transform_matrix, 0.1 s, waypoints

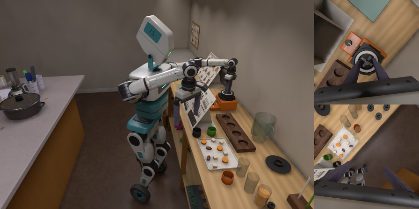R 430 -360 362, 0 0 -100, -42 -91 0, 128. L 535 441 156, 0 0 -100, 24 97 0, 47. Base. Camera 667 -1151 932, -39 76 -51, 90 44 -2
right matrix: 0.908 -0.419 0.000 0.430 -0.419 -0.908 -0.004 -0.360 0.001 0.003 -1.000 0.362; gripper: 0.128
left matrix: -0.971 0.240 0.001 0.535 0.240 0.971 0.003 0.441 -0.001 0.003 -1.000 0.156; gripper: 0.047
base: 0.000 0.000 0.000

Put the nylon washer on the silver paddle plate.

right matrix: 0.908 -0.419 0.003 0.430 -0.419 -0.908 0.004 -0.360 0.001 -0.005 -1.000 0.362
left matrix: -0.971 0.240 -0.008 0.535 0.240 0.971 -0.004 0.441 0.007 -0.006 -1.000 0.152; gripper: 0.037
